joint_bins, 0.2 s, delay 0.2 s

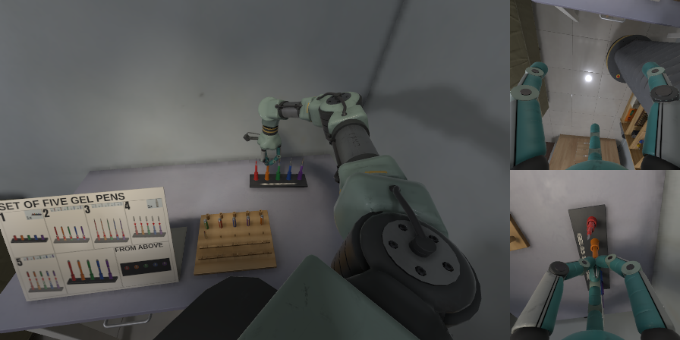R joints 91 60 -115 58 127 -82 101, 513 -567 113, 0 0 -100, 15 -99 0, 3, tips 0 -8 145, 9 5 146, -9 5 146. L joints 111 58 -82 126 -114 131 -67, 359 268 370, 0 1 -100, 0 -100 -1, 142, tips 0 82 147, 71 -41 147, -71 -41 147. Torso joints 375. Base. Head -45 42. Camera 85 -60 667, 52 -52 -67, -71 -71 0

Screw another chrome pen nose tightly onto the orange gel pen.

126 127 129 123 130 128 124 26 128 129 127 126 127 126 130 127 126 128 128 128 128 128 128 128 255 128 128 128 128 128 128 128 128 128 128 128 128 128 128 128
